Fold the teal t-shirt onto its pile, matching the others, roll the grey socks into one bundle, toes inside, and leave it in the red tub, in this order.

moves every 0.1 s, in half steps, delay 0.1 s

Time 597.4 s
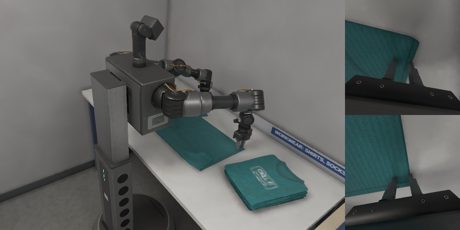C532 R617760580500600500581500559031e604653533 L570760689500600500600500508030e517669657

hold
hold
R500504500500500500495 L497504500499500502494
R498504499500500500490 L496504499499500502490
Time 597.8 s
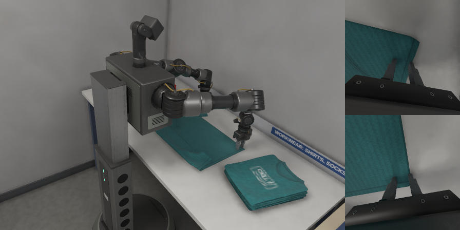C532 R617760580500600500581500559031e604653533 L570760689500600500600500508032e517669657

R497504498 L496504499
R495504497500500500490 L493504500500500500493
R497504498500500500494 L493504500
R495504497500500500490 L493504500500500500495
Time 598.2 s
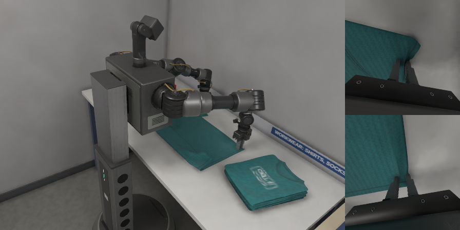C532 R616760579500600500581500559016e604653533 L569760689500600500600500508015e516669658

hold
R498504496500500500497 L493504500500500503497
R496504495
R496504495 L494504498500500500500
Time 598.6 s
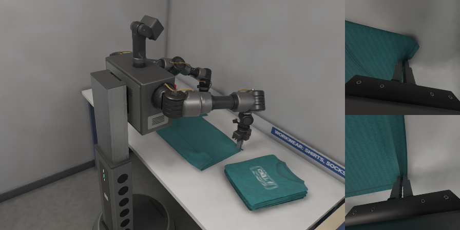C532 R616760579500600500581500559005e604652532 L568760689500600500600500508006e515667660

R495504497 L494504498
R495504497500500500500 L493504500
hold
hold
